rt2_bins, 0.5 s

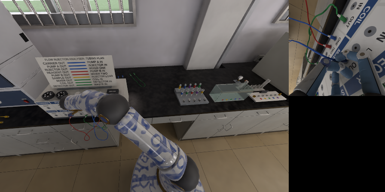R 481 477 141, 46 -3 -89, 88 -3 47, 13, tips 0 28 101, 8 0 126, -9 0 126. Base. Head -5 47. Camera 19 144 748, 68 -6 -73, -9 -100 0

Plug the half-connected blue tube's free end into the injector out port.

0 128 128 128 128 128 128 198 128 129 130 147 136 146 109 135 145 128 128 128 128 128
